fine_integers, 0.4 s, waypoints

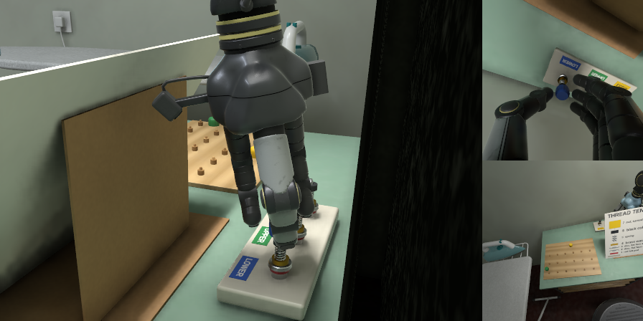R 784 -121 858, 19 4 -98, -27 96 -1, 34, tips 0 -30 176, 30 27 178, 0 28 178, -30 27 178. Camera 843 -566 1077, -21 92 -34, 97 23 2
78431,-12101,85787,-4067,29157,248,3434,0,-2974,17562,3034,2707,17798,0,2790,17783,-3034,2685,17795

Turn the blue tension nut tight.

78536,-12147,85784,-13030,26516,1370,3402,0,-2999,17539,3034,2731,17811,0,2728,17826,-3034,2703,17807
